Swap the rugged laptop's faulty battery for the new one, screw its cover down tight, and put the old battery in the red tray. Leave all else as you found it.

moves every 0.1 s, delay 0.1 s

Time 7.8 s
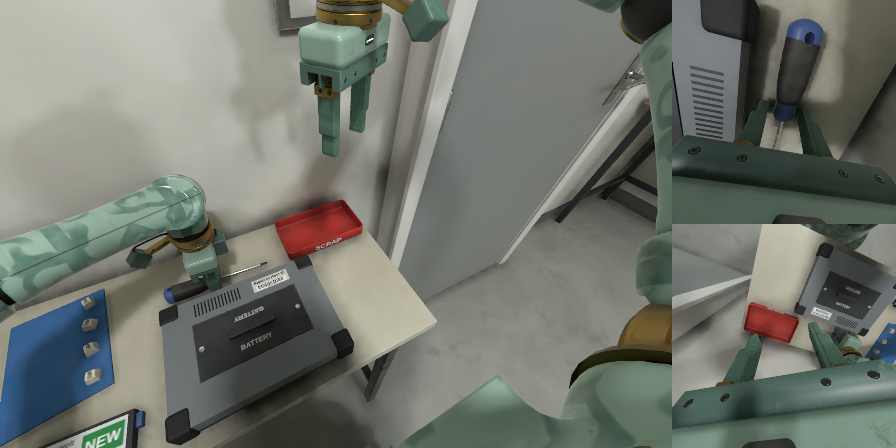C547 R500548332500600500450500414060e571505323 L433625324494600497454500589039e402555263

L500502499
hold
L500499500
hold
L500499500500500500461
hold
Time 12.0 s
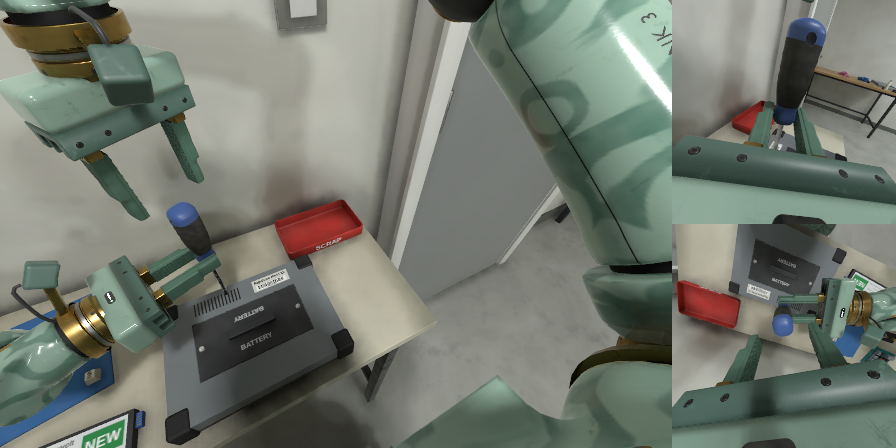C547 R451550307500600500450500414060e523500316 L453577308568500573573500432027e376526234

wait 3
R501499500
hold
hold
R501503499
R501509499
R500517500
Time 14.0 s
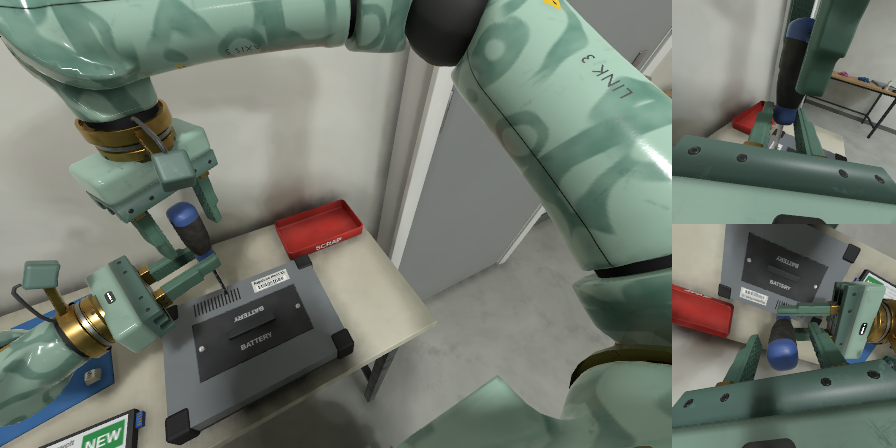C547 R452567307500600500450500413060e523509321 L453577308568500573573500432027e376526234

R501504501
R501506501
R500506500
R500504500
hold
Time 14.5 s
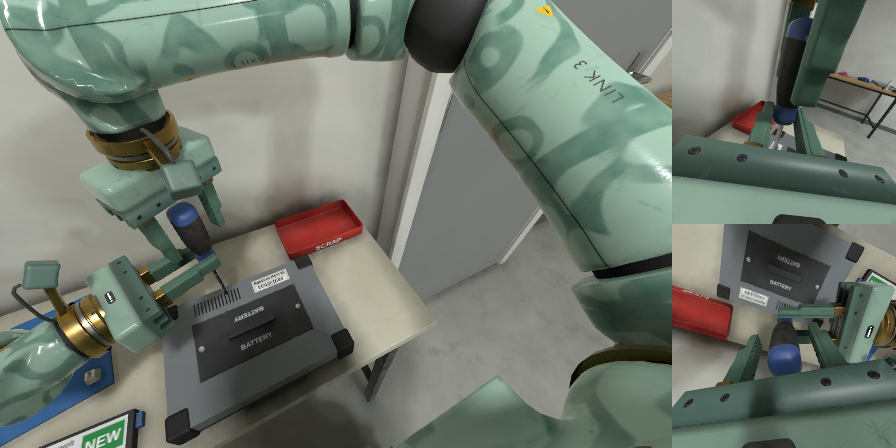C547 R452570307500600500450500414060e523510321 L453577308568500573573500432027e376526234

hold
hold
R501500499501500500460
R501500499501500500460
R500499499500500500460
R500499500500500500471
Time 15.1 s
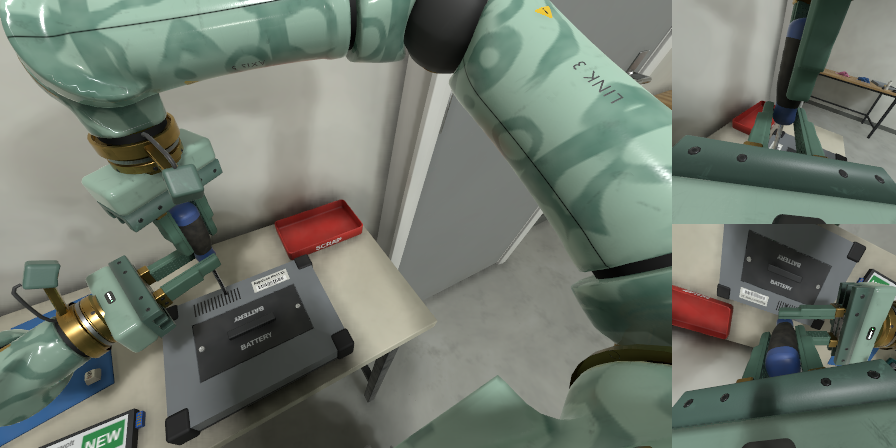C547 R452570307500600501450500413029e523510322 L453577308568500573573500432027e376526234

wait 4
L501500499500500500524
hold
hold
hold
L498499497
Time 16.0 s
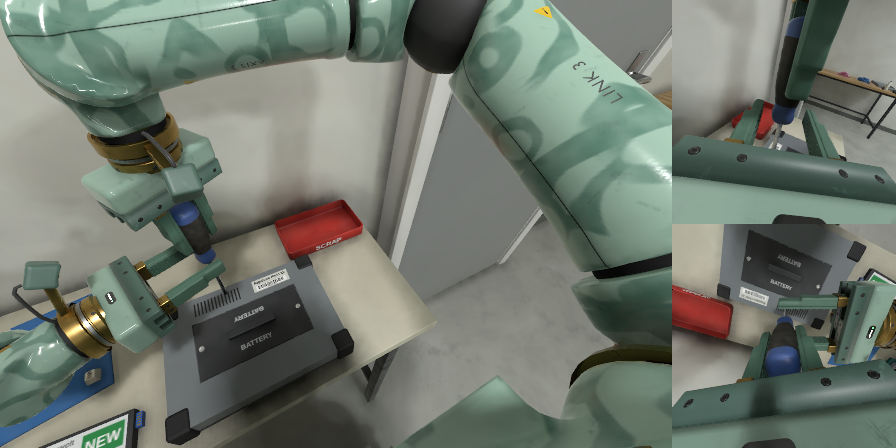C547 R452570307500600501450500414029e523510321 L453578308568500573573500432051e376526234

L495499493e495503490
L489499488e490508479
L484500482e486511468
L484500481e487509467
L487499486e492506475
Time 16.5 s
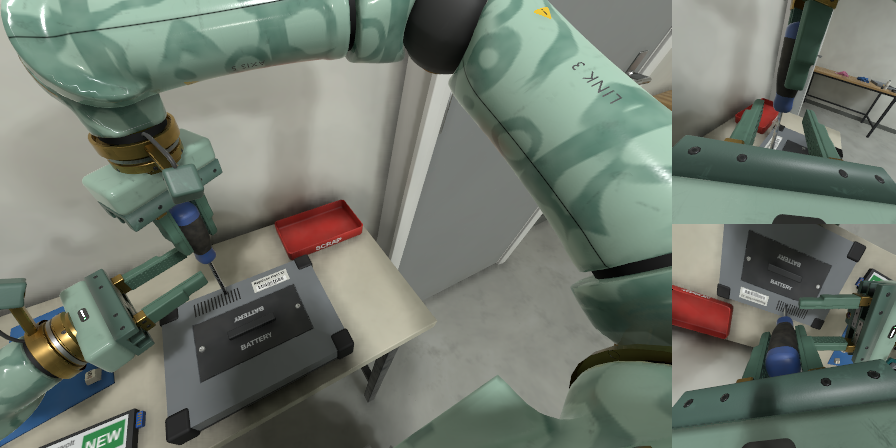C547 R452571307500600501450500413029e523510322 L447578302568500573573500432051e372529225

L493499492e496502486
L498500496e499502495
L500500499
hold
hold
R496500494500512500500 L495499494500500500474e497504488
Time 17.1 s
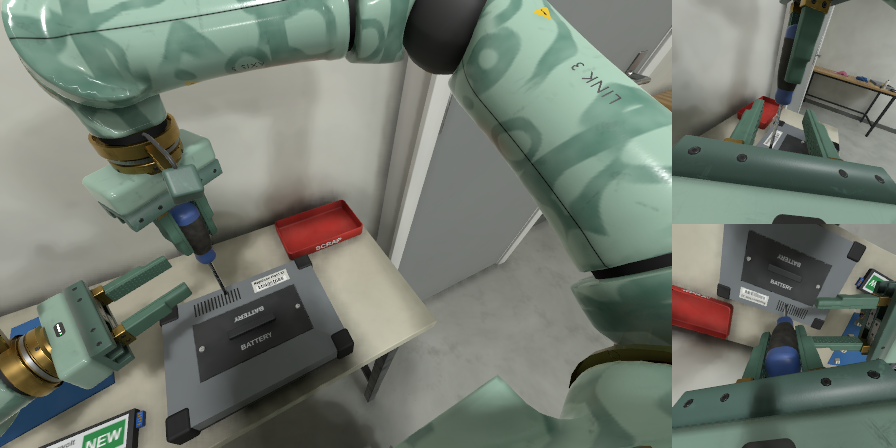C547 R452571307500600501450500414029e523511322 L444578299568500573573500432051e369531218

R490500485500523500500 L488498489e495508476
R478501469500527500500 L477495487500496495500e494513465
R468502457500527500500 L467490490500490490500e495518456
R469504458500527500500 L458483501500481483500e498525456
R476507466500528501500 L451477512500474476500e501527466
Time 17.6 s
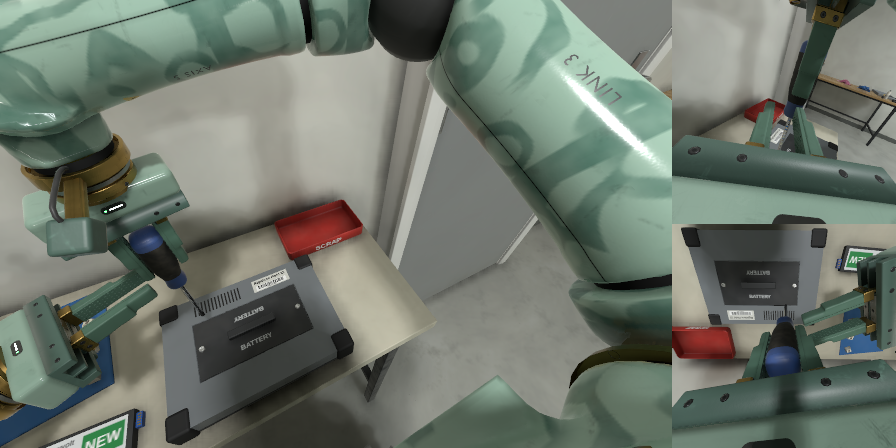C547 R443571295501600501421501439029e512505313 L435575295562496578578494438025e367536203

R488510480499527501500e484503488 L444474517500469473500
R496508495499525501500e495506499 L439481515498466472500
R500504500499516501500e500503502 L436488511497463472500
R501501500 L435495504495462473500
L437502496492463474500
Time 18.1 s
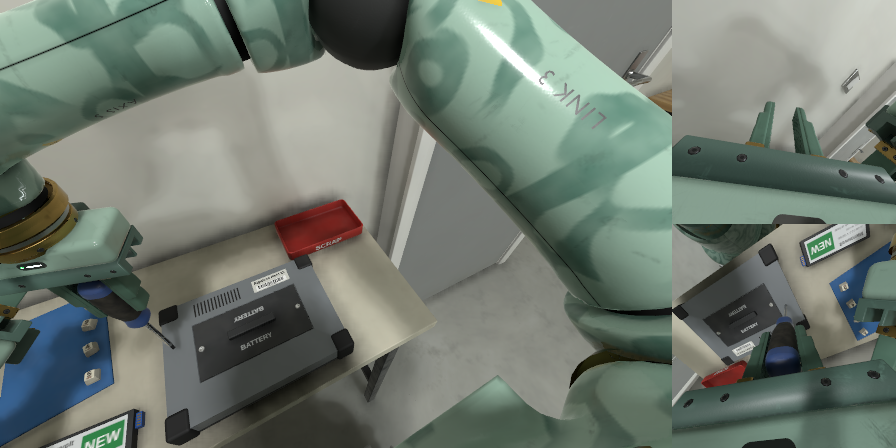C547 R436575286500600500402500480029e504505306 L403565301502481598587451489025e368544191

L440510489489463474500
L447516484486464473500
L455521479483467472500
L465524474481470472500e499490509
L475526470479472471500e498487508
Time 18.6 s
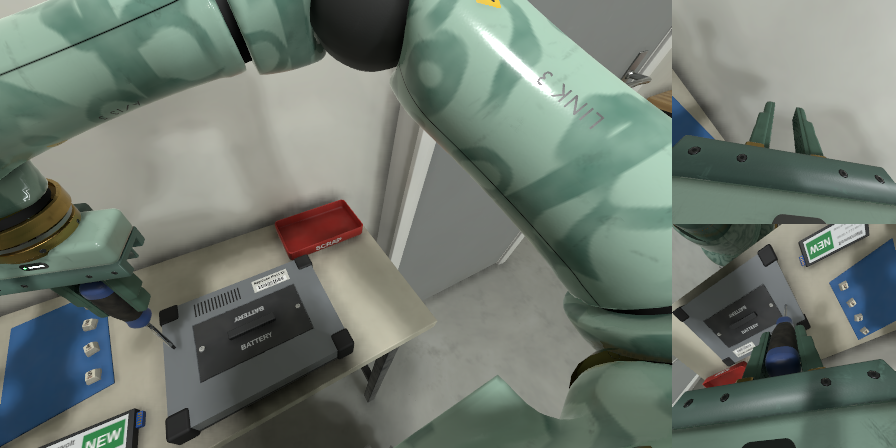C547 R436575286500600500402500480029e504505306 L371571294438517577539422549025e368544193

L487526469476477469500e499487507
L498525468475482467500e499487502
L509520468475487465500
L518515470476491463500
L525508473478496463500
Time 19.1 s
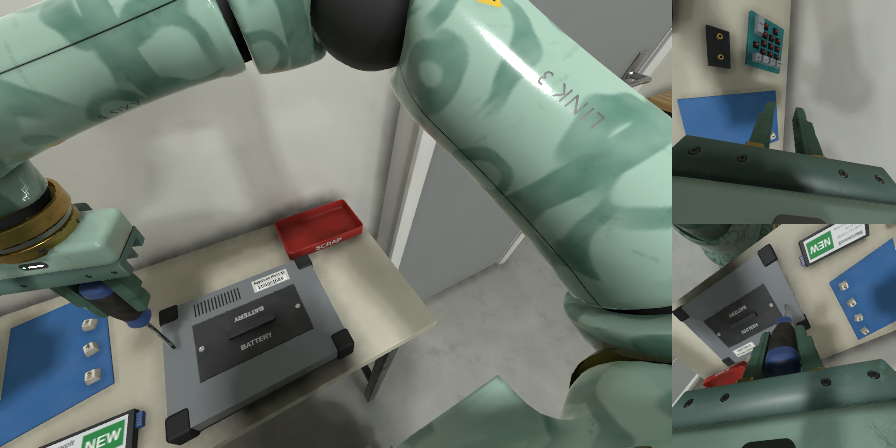C547 R436575286500600500402500480029e504505306 L365585277446579530472449582025e367537194

L528502476481500464500
L524498483486501472500
L517497489491501481500
L509498495495501490500
hold
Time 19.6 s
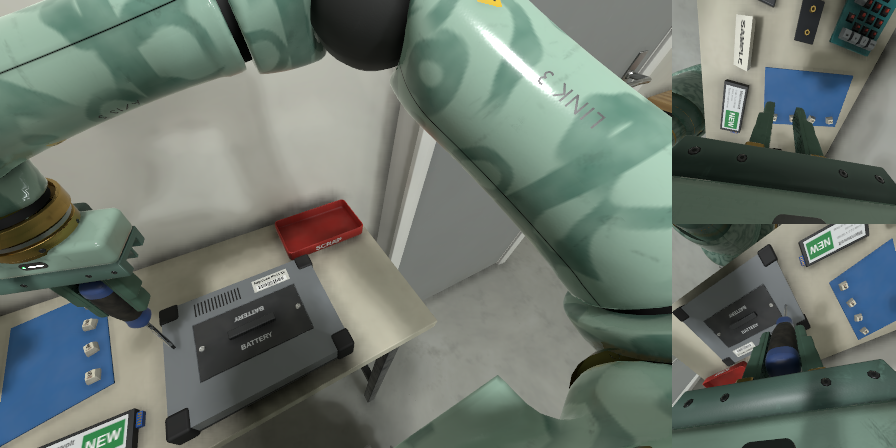C547 R436575286500600500402500480029e504505306 L377587266497600502454497589025e367535194

hold
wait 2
L501500499
L501501499
hold
hold
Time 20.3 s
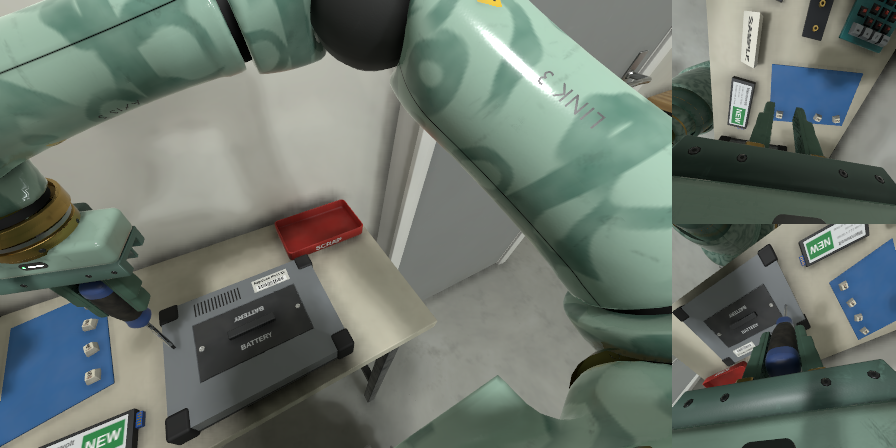C547 R436575286500600500402500480029e504505306 L378587265500600500454500589025e367535194

hold
R513500501500500499500
R524501503500500498500
R521503503
R512505501
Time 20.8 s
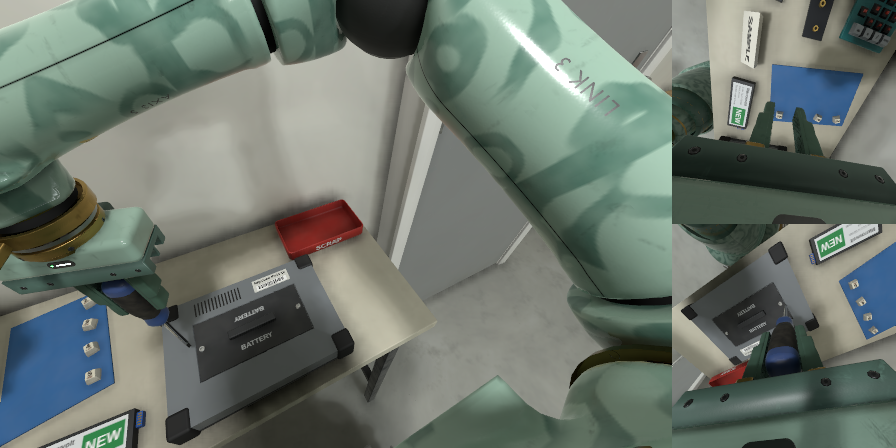C547 R442576287502600500402501480029e508504309 L378587265500600500454500589025e367535194

R504507500
R501507500
R501506500
R501505500
R500503499
